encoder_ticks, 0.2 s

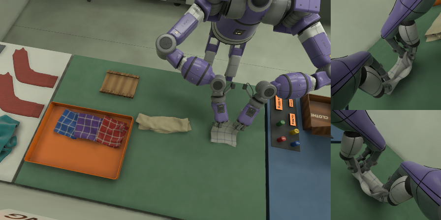R joints 103 39 -92 110 34 -58 65, 554 -43 69, 13 5 -99, 92 35 14, 0, tips 16 38 125, 22 53 126, 4 53 126, -13 47 122. L joints 104 40 -95 112 33 -58 68, 545 49 67, 13 -5 -99, -93 35 -14, 2, tips 16 -41 123, 21 -58 125, 4 -58 125, -13 -54 121. Torso joints 401. Base. Camera 905 -272 971, -37 -5 -93, -19 98 2
3220,2492,998,3295,2435,1390,2793,0,16,38,125,22,53,126,4,53,126,-13,47,122,3236,2506,968,3324,2419,1388,2824,2,16,-41,123,21,-58,125,4,-58,125,-13,-54,121,401,0,0,2048

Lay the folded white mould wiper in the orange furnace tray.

3221,2491,999,3294,2437,1391,2791,0,17,55,120,20,41,122,5,47,123,-13,48,122,3237,2506,968,3322,2422,1388,2822,0,16,-48,121,20,-51,123,4,-54,123,-13,-53,121,401,0,0,2048
